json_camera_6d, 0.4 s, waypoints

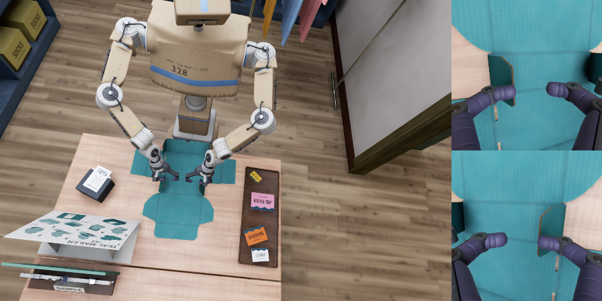R -283 148 1264, 17 64 75, -98 3 19, 35, tips 0 -31 130, 0 20 128. L -147 163 1275, -43 57 70, -90 -23 -37, 35, tips 0 31 130, 0 -20 127. Base. Camera 1303, 13 -42 -90
{"right": {"position": [-0.283, 0.148, 1.264], "rotation": [-0.098, 0.771, -0.629, -0.981, 0.032, 0.192], "gripper": 0.035, "thumb": [0.000, -0.031, 0.130], "index": [0.000, 0.020, 0.128]}, "left": {"position": [-0.147, 0.163, 1.275], "rotation": [0.049, 0.786, -0.617, -0.902, -0.230, -0.365], "gripper": 0.035, "thumb": [0.000, 0.031, 0.130], "index": [0.000, -0.020, 0.127]}, "base": [0.000, 0.000, 0.000]}

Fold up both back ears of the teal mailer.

{"right": {"position": [-0.267, 0.163, 1.295], "rotation": [-0.161, 0.780, -0.605, -0.892, 0.148, 0.428], "gripper": 0.044, "thumb": [0.000, -0.031, 0.130], "index": [0.000, 0.030, 0.131]}, "left": {"position": [-0.171, 0.174, 1.302], "rotation": [0.105, 0.808, -0.580, -0.745, -0.323, -0.584], "gripper": 0.044, "thumb": [0.000, 0.031, 0.130], "index": [0.000, -0.030, 0.131]}, "base": [0.000, 0.000, 0.000]}
